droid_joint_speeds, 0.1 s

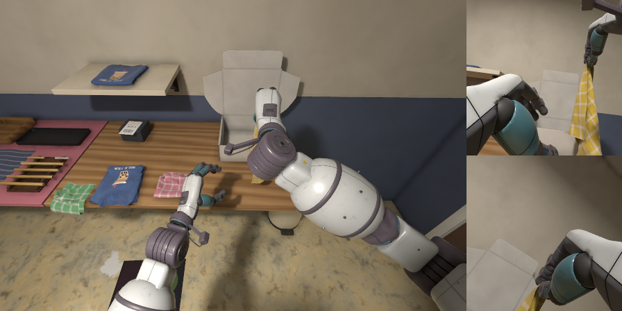R joints 55 33 -50 124 -31 -77 65, 746 -99 1160, 81 -13 -57, 56 -9 82, 0, tips 20 48 154, 30 63 155, 6 60 154. L joints 5 9 -13 122 11 -17 35, 618 48 959, 66 -60 -45, -71 -29 -64, 59, tips 21 -18 154, 30 -98 155, 6 -98 155. Torso joints 524. Base. Head 0 43. Camera 165 0 1504, 73 0 -68, 0 -100 0

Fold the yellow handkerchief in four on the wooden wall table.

[0.00, 0.00, 0.00, 0.00, 0.00, 0.00, 0.00, 1.00, 0.000, 0.000, 0.000, 0.000, 0.000, 0.000, 0.000, 0.000, 0.000, 0.00, 0.00, 0.00, 0.00, 0.00, 0.00, 0.00, 0.50, 0.000, 0.000, 0.000, 0.000, 0.000, 0.000, 0.000, 0.000, 0.000, 0.000, 0.000, 0.000, 0.00, 0.00, 0.00]
